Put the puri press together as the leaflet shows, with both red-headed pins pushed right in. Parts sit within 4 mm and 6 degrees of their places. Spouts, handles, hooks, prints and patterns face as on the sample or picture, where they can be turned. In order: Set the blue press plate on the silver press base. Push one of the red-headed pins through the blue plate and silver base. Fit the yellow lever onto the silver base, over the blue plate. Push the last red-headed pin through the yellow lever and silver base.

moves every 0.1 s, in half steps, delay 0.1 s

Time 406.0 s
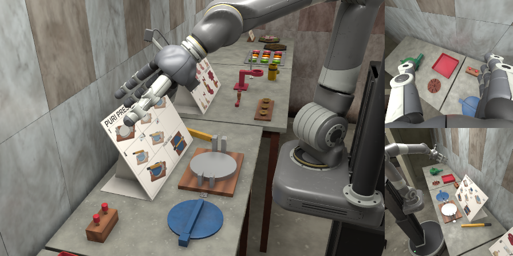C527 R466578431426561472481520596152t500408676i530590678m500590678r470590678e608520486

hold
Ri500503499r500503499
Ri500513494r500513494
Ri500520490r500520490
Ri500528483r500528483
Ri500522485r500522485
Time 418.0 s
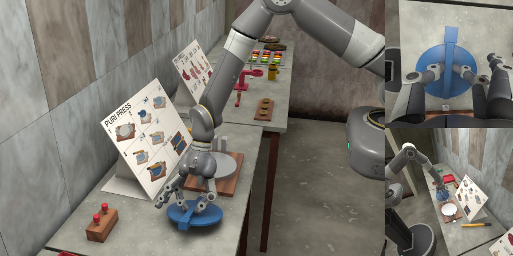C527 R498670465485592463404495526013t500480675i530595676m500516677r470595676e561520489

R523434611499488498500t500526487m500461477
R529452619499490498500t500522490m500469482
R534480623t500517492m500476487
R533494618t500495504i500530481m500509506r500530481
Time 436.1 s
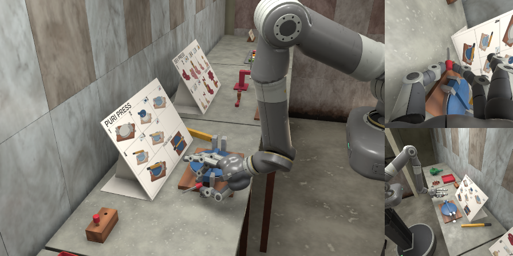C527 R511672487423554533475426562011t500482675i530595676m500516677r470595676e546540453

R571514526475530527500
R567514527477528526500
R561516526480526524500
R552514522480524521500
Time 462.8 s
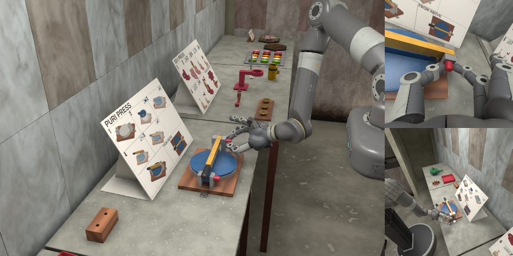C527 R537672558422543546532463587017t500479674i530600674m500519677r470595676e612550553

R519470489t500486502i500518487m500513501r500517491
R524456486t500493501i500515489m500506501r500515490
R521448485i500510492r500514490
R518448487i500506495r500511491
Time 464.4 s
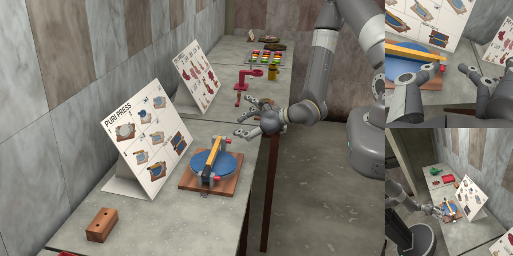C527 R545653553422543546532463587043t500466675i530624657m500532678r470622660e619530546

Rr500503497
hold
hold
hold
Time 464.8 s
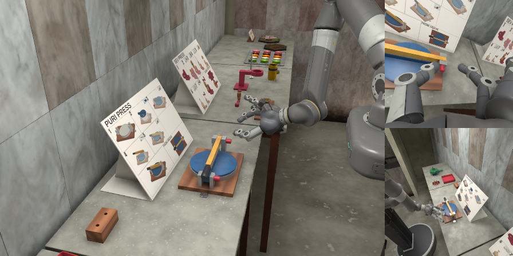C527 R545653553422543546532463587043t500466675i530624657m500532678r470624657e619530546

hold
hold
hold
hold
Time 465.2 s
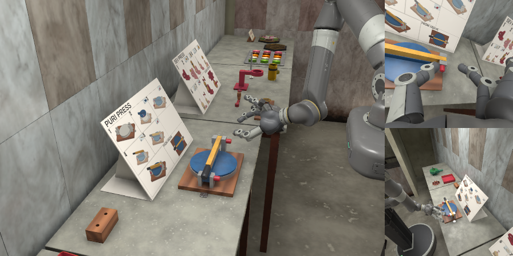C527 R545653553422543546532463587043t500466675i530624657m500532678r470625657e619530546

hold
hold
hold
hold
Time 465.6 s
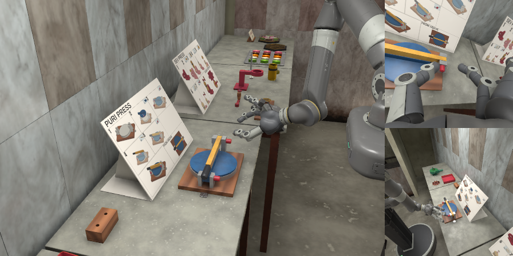C527 R545653553422543546532463587043t500466675i530624657m500532678r470625657e619530546

done
